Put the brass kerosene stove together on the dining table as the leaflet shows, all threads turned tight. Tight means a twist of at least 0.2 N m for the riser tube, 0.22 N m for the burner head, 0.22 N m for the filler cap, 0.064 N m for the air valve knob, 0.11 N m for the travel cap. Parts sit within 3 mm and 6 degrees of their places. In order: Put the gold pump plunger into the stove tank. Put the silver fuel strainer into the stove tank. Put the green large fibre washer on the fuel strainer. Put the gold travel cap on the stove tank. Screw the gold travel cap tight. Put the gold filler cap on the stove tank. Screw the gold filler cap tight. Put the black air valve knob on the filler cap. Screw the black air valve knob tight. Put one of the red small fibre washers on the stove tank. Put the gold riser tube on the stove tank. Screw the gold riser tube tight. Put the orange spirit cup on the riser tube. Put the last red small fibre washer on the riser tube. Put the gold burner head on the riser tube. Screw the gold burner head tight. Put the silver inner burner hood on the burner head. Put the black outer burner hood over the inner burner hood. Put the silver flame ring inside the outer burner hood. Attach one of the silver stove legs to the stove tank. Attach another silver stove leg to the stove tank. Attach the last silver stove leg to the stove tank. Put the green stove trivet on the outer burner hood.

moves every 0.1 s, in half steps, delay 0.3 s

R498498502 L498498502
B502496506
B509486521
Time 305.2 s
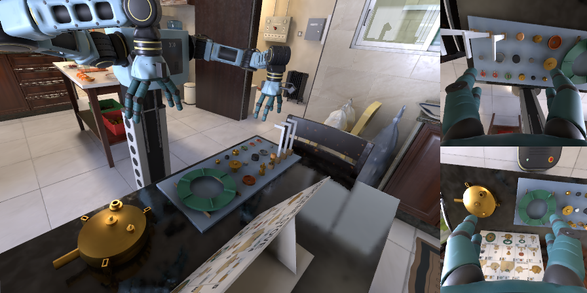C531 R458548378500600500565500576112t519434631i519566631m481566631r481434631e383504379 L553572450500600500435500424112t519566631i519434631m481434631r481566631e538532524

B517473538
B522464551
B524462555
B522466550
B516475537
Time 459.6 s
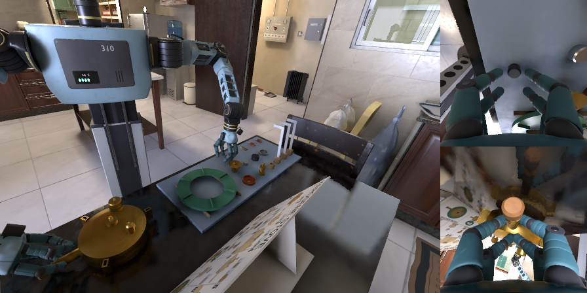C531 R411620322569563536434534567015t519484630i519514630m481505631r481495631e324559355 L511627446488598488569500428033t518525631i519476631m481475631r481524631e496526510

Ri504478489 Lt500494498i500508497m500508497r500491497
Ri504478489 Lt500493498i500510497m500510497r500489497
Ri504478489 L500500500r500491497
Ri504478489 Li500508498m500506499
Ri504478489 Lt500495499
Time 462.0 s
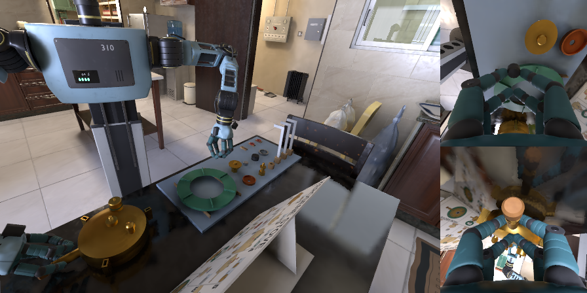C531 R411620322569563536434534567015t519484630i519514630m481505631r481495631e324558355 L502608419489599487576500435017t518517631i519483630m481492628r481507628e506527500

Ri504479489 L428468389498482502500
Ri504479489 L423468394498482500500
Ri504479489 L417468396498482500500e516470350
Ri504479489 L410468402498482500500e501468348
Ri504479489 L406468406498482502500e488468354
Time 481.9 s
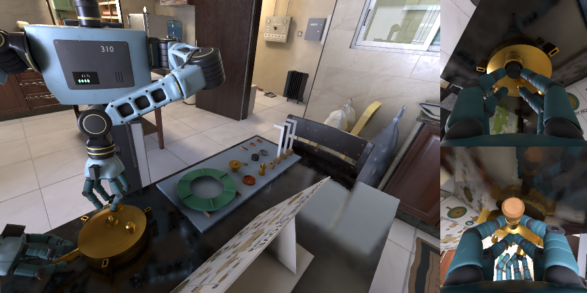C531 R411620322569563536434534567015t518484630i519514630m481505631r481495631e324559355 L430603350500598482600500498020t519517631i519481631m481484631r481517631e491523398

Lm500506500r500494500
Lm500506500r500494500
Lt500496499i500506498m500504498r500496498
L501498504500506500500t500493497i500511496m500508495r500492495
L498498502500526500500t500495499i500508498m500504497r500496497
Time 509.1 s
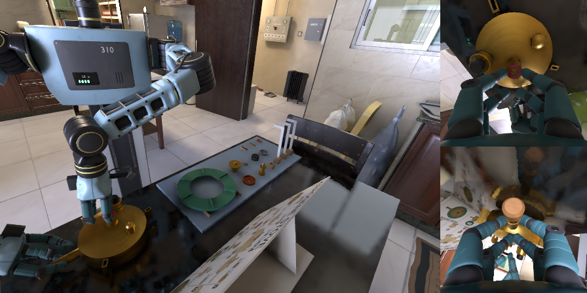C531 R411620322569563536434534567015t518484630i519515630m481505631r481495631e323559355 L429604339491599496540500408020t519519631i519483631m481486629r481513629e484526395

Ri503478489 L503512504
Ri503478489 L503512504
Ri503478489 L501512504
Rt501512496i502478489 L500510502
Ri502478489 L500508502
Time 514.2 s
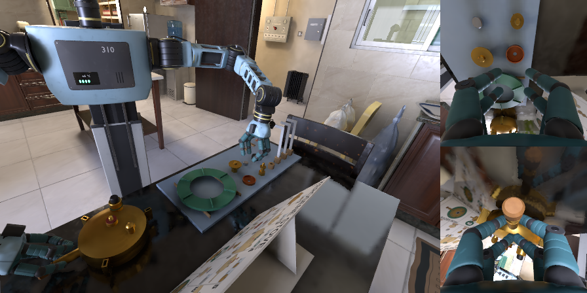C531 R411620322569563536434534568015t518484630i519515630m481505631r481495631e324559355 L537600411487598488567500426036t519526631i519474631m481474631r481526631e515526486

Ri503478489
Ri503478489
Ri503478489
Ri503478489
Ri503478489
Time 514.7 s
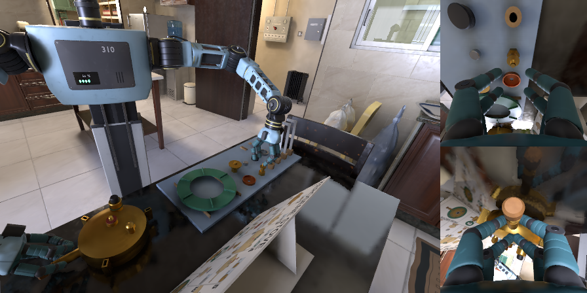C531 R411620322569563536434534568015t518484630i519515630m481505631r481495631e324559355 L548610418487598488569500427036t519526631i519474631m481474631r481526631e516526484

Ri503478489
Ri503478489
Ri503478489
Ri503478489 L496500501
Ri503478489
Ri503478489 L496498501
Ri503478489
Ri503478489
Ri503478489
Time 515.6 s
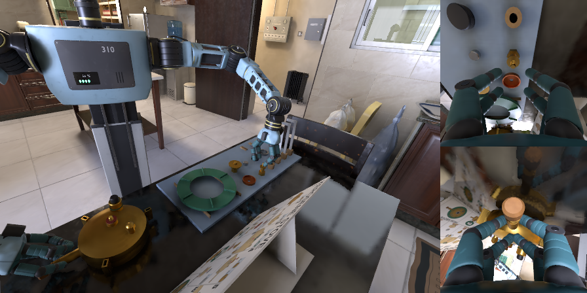C531 R411620322569563536434534567015t518484630i519515630m481505631r481495631e324559355 L548610419487598488569500428036t519526631i519474631m481474631r481526631e516526484

Ri503478489
Ri503478489
Ri503478489
Ri502478489
Ri502478489
Ri502478489
Ri502478489
Ri502478489
Ri502478489
Ri502478489 L498502502
Ri502478489 L498506502
Ri502478489 L498514502
Ri502478489 L498524502
Ri502478489 L498532502
Ri502478489 L499538504
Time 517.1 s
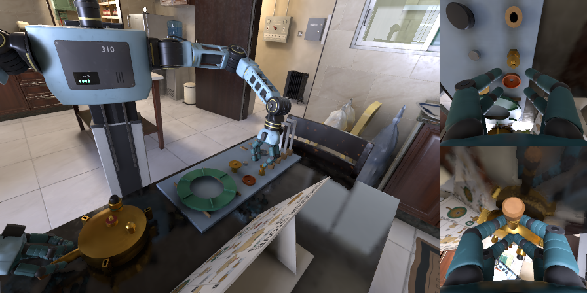C531 R411620322569563536434534567015t518484630i519515630m481505631r481495631e324559355 L547611419487598488569500428036t519526631i519474631m481474631r481526631e516526484

Ri502478489 L498534502
Ri502478489 L498528502
Ri502478489 L498518502
Ri502478489
Ri502478489
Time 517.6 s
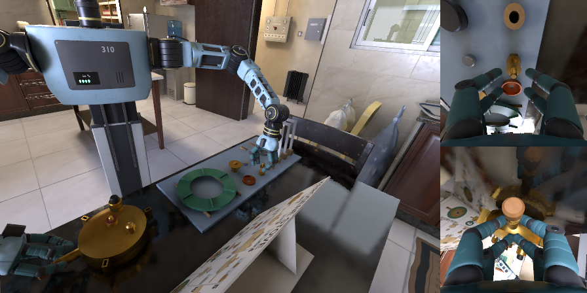C531 R411620322569563536434534567015t518484630i519515630m481505631r481495631e324559355 L547618419487598488569500428036t519526631i519474631m481474631r481526631e517526481

Ri502478489
Ri502478489 Lt500494500i500505500m500505500r500495500
Ri502478489
Ri502478489 Li500505500
Ri502478489 Lt500497499i500505499m500505499r500496499
Ri502478489 Lt500493498i500509498m500510498r500491498
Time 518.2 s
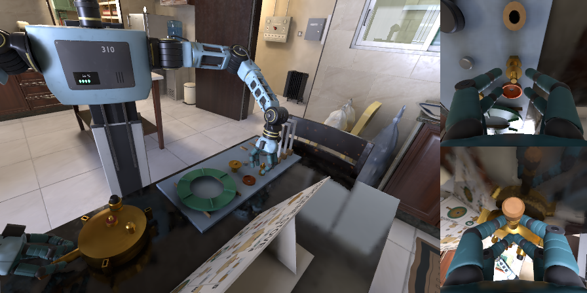C531 R411620322569563536434534567015t518484630i519515630m481505631r481495631e324559355 L547620419487598488569500428034t519525631i519475631m481475631r481526631e518526480

Ri501478489 Lt500492497i500511496m500512496r500489496
Ri501478489 Lt500492498i500511497r500490497
Ri501478489 Li500512496m500506498r500493498
Ri501478489
Rt501512495i501478489 Lt500493498
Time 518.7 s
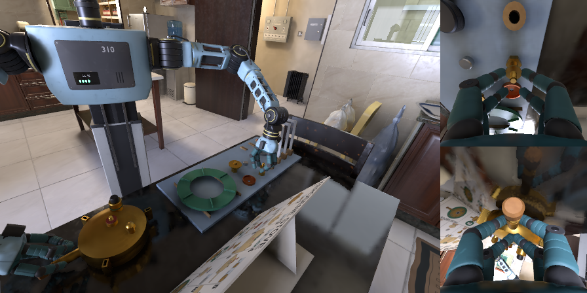C531 R411620322569563536434534567015t518484630i519515630m481505631r481495631e324559355 L547620419487598488569500428022t519519631i519481631m481486629r481516629e518526480

Ri501478489 Lt500494498i500509497m500499501r500501501
Ri501478489 Lt500496499i500506499m500495502r500505502
Ri501478489 Lt500497499i500505499m500494502r500506502
Ri501478489
Ri501478489
Ri501478489 L498488500
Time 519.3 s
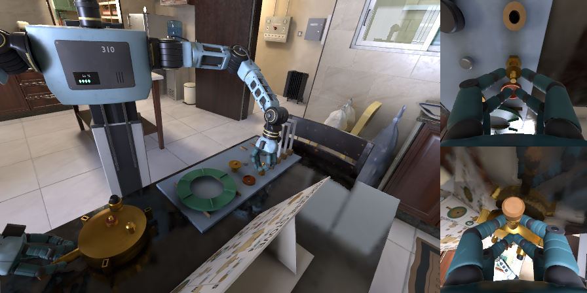C531 R411620322569563536434534567015t519484630i519514630m481505631r481495631e324559355 L547620419487598488569500428021t519518631i519481631m481490628r481510628e518526480

Ri501478489 L496474501
Ri501478489 L484452490
Ri502478489 L467434478500498500500
Ri502478489 L438428458500492500500i500506498m500501500
Ri502478489 L415432443502488500500t500496499i500508498m500502500r500499500
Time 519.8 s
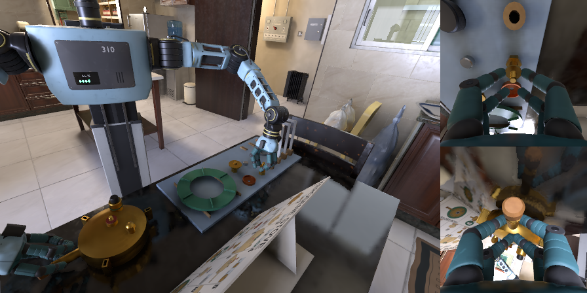C531 R411620322569563536434534567014t519484630i519515630m481505631r481495631e324559355 L547619419487598488569500428022t519519631i519480631m481486629r481515629e517526481

Ri502478489 L398442431502484500500t500495498i500509497m500503499r500497499
Ri502478489 L391450424500482500500t500494499i500510497m500503499r500496499
Ri502478489 L386458421500478500500t500493498i500511496m500504498r500496498
Ri502478489 L384462421500478502500i500512496m500504499r500496499
Ri502478489 L384466421500476502500m500503499
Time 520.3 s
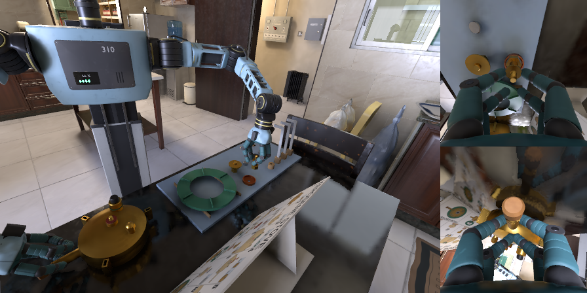C531 R411620322569563536434534567015t519484630i519514630m481505631r481495631e324559355 L535605410489599488573500432022t519519631i519481631m481487629r481514629e516526484

Ri502478489 L384468421500476502500
Ri502478489 L384470421500474500500t500493498
Ri502478489 L382470420500474500500
Ri502478489e502500500 L382472420498474500500e511480387
Ri502478489 L382472420498474502500e504476380
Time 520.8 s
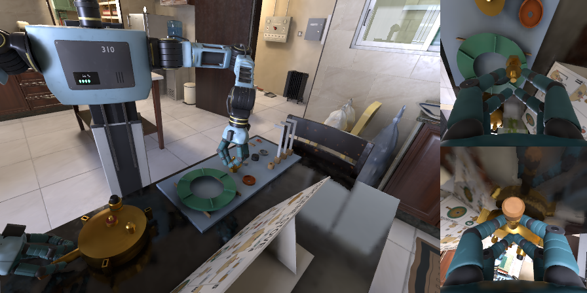C531 R411620322569563536434534567015t519484630i519514630m481505631r481495631e324559355 L511598392491599487584500445021t519518631i519481631m481491628r481509628e520524474

Ri502478489 L384472421498474502500e493474374
Ri502478489 L384472421498474500500
Ri502478489 L384472421498474500500
Ri502478489 L384472419498474500500
Ri502478489 L384476419498474502500
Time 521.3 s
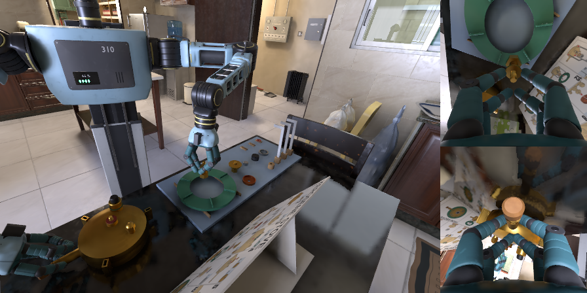C531 R411620322569563536434534567015t519484630i519514630m481505631r481495631e324559355 L487592375494599485592500462021t519518631i519481631m481491628r481509628e522520450

Ri502478489 L384476419498476502500
Ri502478489 L382480420498476502500e427488383
Ri503478489 L382482420496478503500e416490389
Ri503478489 L382490420496480501500
Ri503478489 L386500421496482501500
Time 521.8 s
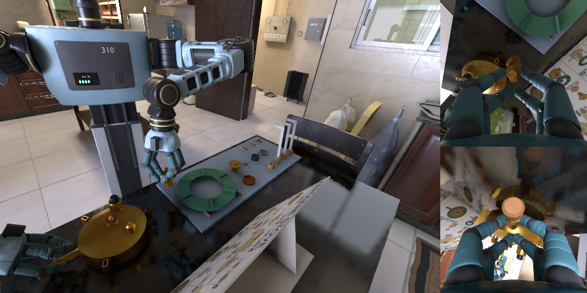C531 R411620322569563536434534567015t519484630i519514630m481505631r481495631e323559355 L463587357497599484598500480021t519518631i519481631m481491628r481509628e513517423

Ri503478489 L402522433498486500500
Ri503478489 L422542448
Ri503478489 L453548468496496503500
Ri503478489 L480542485
Ri503478489 L495528497
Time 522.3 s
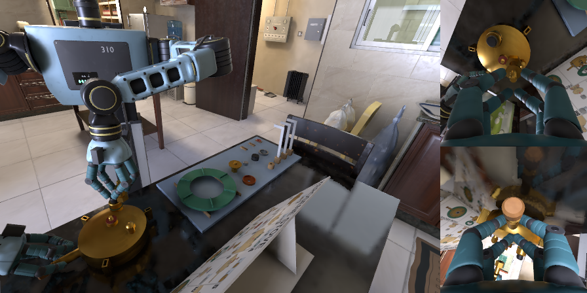C531 R411620322569563536434534567015t519484630i519514630m481505631r481495631e324559355 L439586340500599484600499494021t519518631i519481631m481491628r481509628e494517401

Ri503478489 L502514500498500500500
Ri503478489
Ri503478489
Ri503478489
Ri503478489
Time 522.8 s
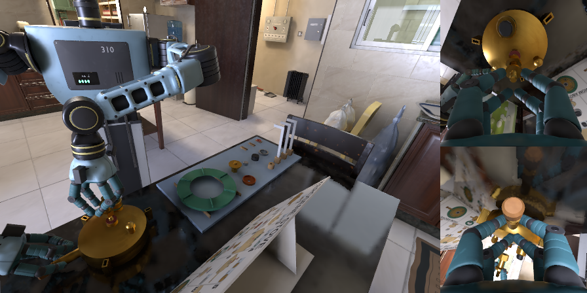C531 R411620322569563536434534567015t519484630i519514630m481505631r481495631e324559355 L432594336499598483600500496021t519518631i519481631m481491628r481509628e487521396

Ri503478489
Ri503478489
Ri503478489 L503498504
Ri503478489 L505498503
Ri503478489
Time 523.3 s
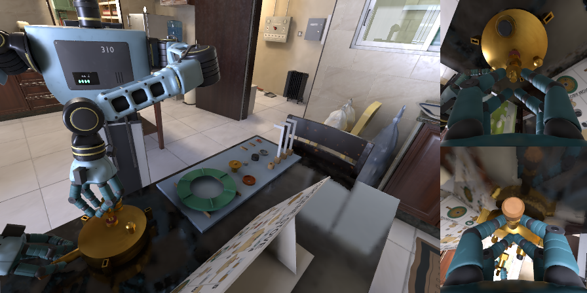C531 R411620322569563536434534567015t519484630i519514630m481505631r481495631e324559355 L433594335499598482600500496021t519518631i519481631m481491628r481509628e487522396

Ri503478489
Ri503478489
Ri503478489
Ri503478489
Ri503478489
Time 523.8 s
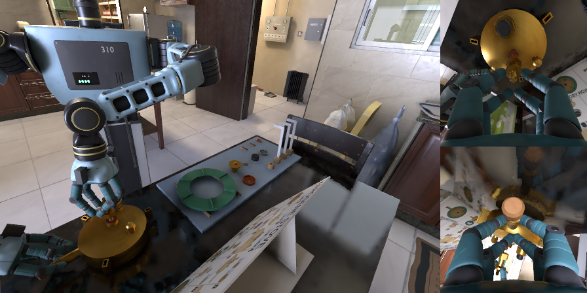C531 R411620322569563536434534567015t519484630i519514630m481505631r481495631e324559355 L433594336499598482600500496021t519518631i519481631m481491628r481509628e488521396

Ri504478489
Ri504478489
Ri504478489
Ri504478489
Ri504478489
Ri504478489
Rt499513496i504478489
Ri504478489
Ri504478489 L501502504500498500500
Ri504478489 L501504504502498502500
Ri504478489 L501508504
Ri504478489 L500508502
Ri504478489 L501510504
Ri504478489 L501510504
Ri504478489 L503512504
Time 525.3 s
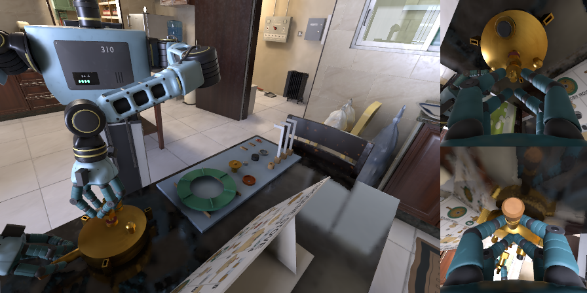C531 R411620322569563536434534567015t518484630i519514630m481505631r481495631e323559355 L433595336499599483600501497021t519518631i519481631m481491628r481509628e488522396

Ri504478489 L502512502
Ri504478489 L500510502
Ri504478489 L500506502
Ri503478489
Ri503478489 L501498504
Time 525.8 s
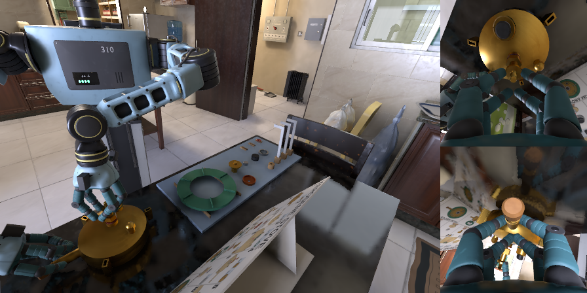C531 R411620322569563536434534567015t518484630i519514630m481505631r481495631e323559355 L433598336499599483600501497021t519518631i519481631m481491628r481509628e487523396

Ri503479489
Ri503479489
Ri503478489 L500498502
Ri503479489
Ri503479489
Ri503479489 L499498504500510500500t500492497i500513495m500501499r500499499
Ri503479490 L497498505498532500500m500502499
Ri503479490 L493498505500562500500
Ri503479490 L487498508500596500500
Ri503479490 L485500510500622500500
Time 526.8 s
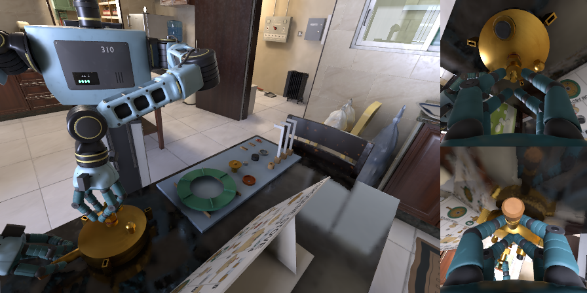C531 R411620322569563536434534567015t518484630i519514630m481505631r481495631e323559355 L433598336499599484600501495021t519518631i519481631m481492628r481509628e487524396

Ri503479490 L486498514500634502500
Ri503479490 L486498518500640502500
Ri503479490 L491498519498642502500
Ri503479490 L493498521498642500500
Ri503479490 L497498523498642500500
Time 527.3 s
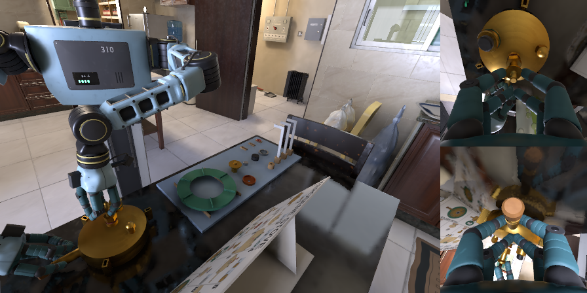C531 R411620322569563536434534567015t518484630i519514630m481505631r481495631e323559355 L430598337489599488575501434021t519518631i519481631m481493627r481508627e488526397

Ri503479490 L501500524500642500500
Ri503479490 L507500523500642500500
Ri503479490 L511498521500642500500
Ri503479490 L515498518500642500500
Ri503479490 L516498516500642500500
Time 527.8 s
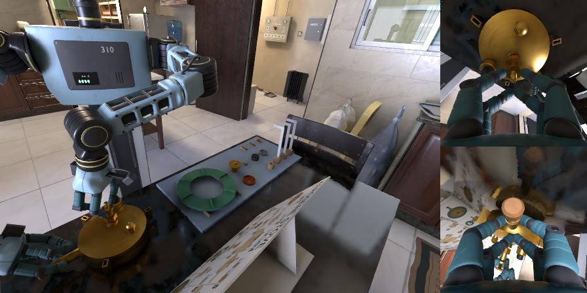C531 R411620322569563536434534567015t518484630i519514630m481505631r481495631e323559355 L429598341484599504481501402021t519518631i519481631m481493627r481508627e486528396

Rt500513495i503479490 L520498511500642500500
Ri503479490 L521498507500642500500
Ri502479490 L521498503500642500500
Ri502479490 L520498499500640500500
Ri502479490 L520498495500640500500
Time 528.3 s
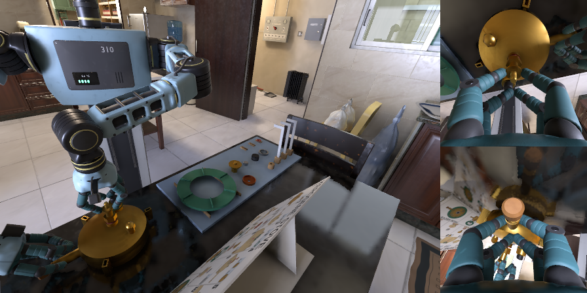C531 R411620322569563536434534567015t518484630i519514630m481505631r481495631e323559355 L432598345495599516406501466021t519518631i519481630m481493627r481508627e482529394

Ri502479490 L519498491500642500500
Ri502479490 L516500488500642500500
Ri502479490 L512500486500642500500
Ri502479490 L508498483500642500500
Ri502479490 L504498483500642500500
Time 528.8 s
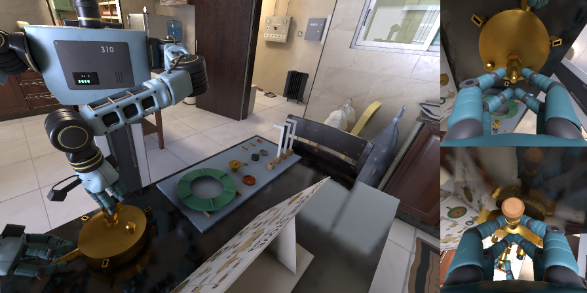C531 R411620322569563536434534567015t518484630i519514630m481505631r481495631e324559355 L436598344511599512423501564021t519518631i519481630m481493627r481508627e480527393

Ri502479490 L499498482500640500500
Ri502479490 L498498484500630500500
Ri502479490 L496498488500608500500
Ri502479490 L495500493500580500500t500495499i500507498
Ri502479490 L497500496500550500500t500499500i500501500
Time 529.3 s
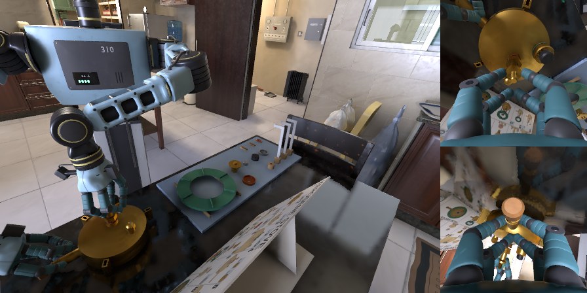C531 R411620322569563536434534567015t518484630i519514630m481505631r481495631e324559355 L438599340516599497516501599021t519519631i519482630m481493627r481508627e482525394

Ri502479490 Lt500502500i500498500m500498500r500502500
Ri502479490 L500498502500504500500t500504500i500496500m500496501r500504501
Ri502479490 L501498506498482500500t500505500i500496500m500495501r500505501
Ri502479490 L503498508498460500500t500503500e491496495
Ri502479490 L504500514500430500500m500490502r500509502
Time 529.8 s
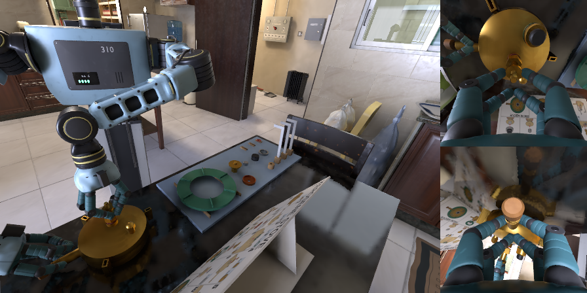C531 R411620322569563536434534567015t518484630i519514630m481505631r481495631e324559355 L437599337512599489566500575023t519520631i519480631m481493627r481508627e484524394

Ri502479490 L506500517500398500500m500489502r500510502
Ri502479490 L505500520500374500500t500501500m500490502r500509502
Ri502479490 L501498522500360500500i500499500m500493502r500506502
Ri502479490 L499498522500354500500r500504501
Ri502479490 L495498523500354500500
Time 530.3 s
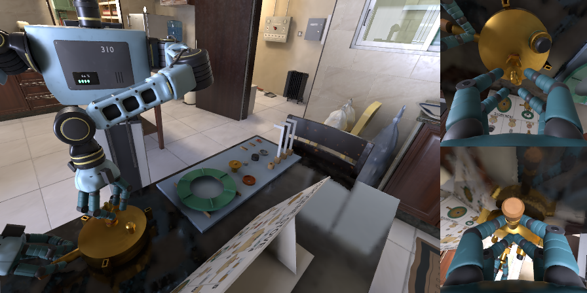C531 R411620322569563536434534567015t518484630i519514630m481505631r481495631e324559355 L437599339515599493536501593031t519524631i519477631m481483629r481517629e482524394

Ri501479490 L491500521500354500500
Ri501479490 L486500518500354500500
Ri501479490 L484498514500352498500m500499500
Ri501479490 L481498511500352498500
Ri501479490 L481498507500354500500
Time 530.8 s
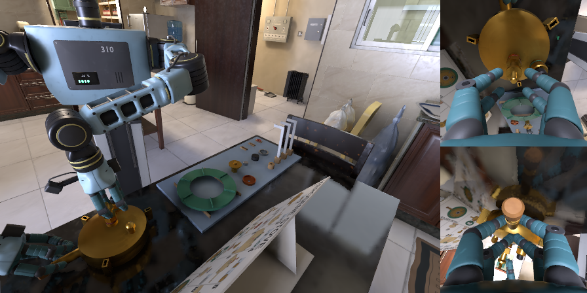C531 R411620322569563536434534567015t518484630i519514630m481505631r481495631e324559355 L437599343513599510437500578033t519525631i519476631m481476631r481524631e480527393

Ri501479490 L482500501500354500500
Ri501479490 L483498496500354500500e515502506
Ri501479490 L483500492500352500500
L486498490500352500500
L488498488500352502500
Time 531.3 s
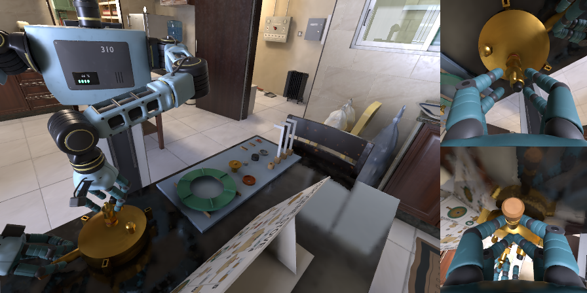C531 R411620322569563536434534567015t518484630i519514630m481505631r481495631e324559355 L432599345498599517402501482033t519525631i519476631m481475631r481524631e481529394

L494498485500354502500
L498498484500354500500
L502498484500354500500
L504498483500352500500
L508498485498352500500
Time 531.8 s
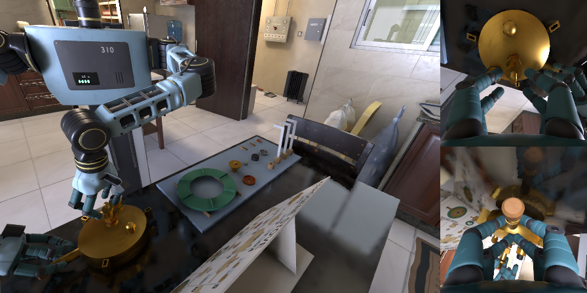C531 R411620322569563536434534567015t518484630i519514630m481505631r481495631e323559355 L429599342484599506470501405033t519525631i519476631m481475631r481524631e486529396

L512500486498354500500
L517498490500354500500
L519498493500352502500
L518498498500364502500e491486495
L514498502498386500500
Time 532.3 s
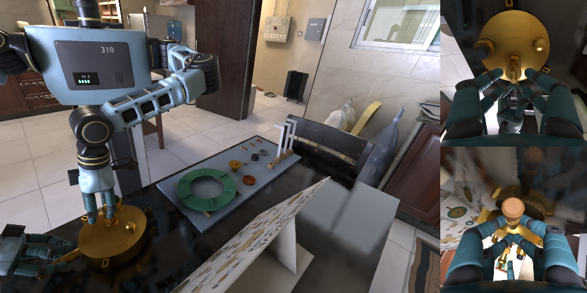C531 R411620322569563536434534567015t518484630i519514630m481505631r481495631e323559355 L430599337488599489569500428033t519525631i519476631m481475631r481524631e489526397

L512498502498416500500t500495500i500504500m500504500r500496500
L508500503500448500500
L505500503500472500500i500504500m500504500
Lt500495500i500504500m500504500r500496500
Lt499500500i500504500m500504500
